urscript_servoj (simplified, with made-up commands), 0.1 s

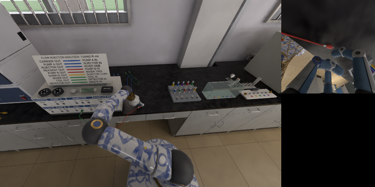R joints -73 74 -75 103 62 54 40, 533 120 48, 20 -32 -93, 48 -79 38, 27, tips 0 28 102, 16 9 133, -16 9 132. Torso joints 545. Base. Head -5 47. Camera 20 144 749, 68 -6 -73, -9 -100 0
servoj([-1.2786, 1.2833, -1.3106, 1.7948, 1.0754, 0.9496, 0.7057])
rq_move(207)
set_thumb([0.000, 0.028, 0.102])
set_index([0.016, 0.009, 0.133])
set_middle([-0.016, 0.009, 0.132])
set_torso([0.545])
set_base([0.000, 0.000, 0.0000])
set_head([-0.0864, 0.8212])

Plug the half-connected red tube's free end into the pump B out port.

servoj([-1.3170, 1.2479, -1.3140, 1.8908, 1.0809, 0.9123, 0.6592])
